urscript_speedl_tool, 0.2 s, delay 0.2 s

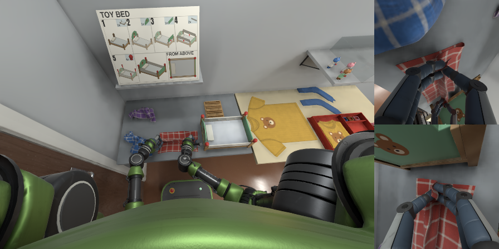R 47 850 329, 34 78 52, 23 46 -85, 0, tips 0 -8 145, 12 4 147, -12 4 147. L -181 859 316, 31 84 44, 14 -50 85, 0, tips 0 19 143, 12 7 143, -12 7 143. Base. Camera 894, 0 88 47, 100 0 0

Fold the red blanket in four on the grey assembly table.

speedl(in_tool([0.026, -0.125, -0.014, -0.16, 0.01, -0.02]), a=5) # right
rq_move(254) # right
set_thumb([0.000, 0.000, 0.000]) # right
set_index([0.000, 0.000, 0.000]) # right
set_middle([0.000, 0.000, 0.000]) # right
speedl(in_tool([0.017, 0.117, -0.029, 0.19, 0.02, 0.01]), a=5) # left
rq_move(255) # left
set_thumb([0.000, 0.000, 0.000]) # left
set_index([0.000, 0.000, 0.000]) # left
set_middle([0.000, 0.000, 0.000]) # left
set_base([0.000, 0.000, 0.00])
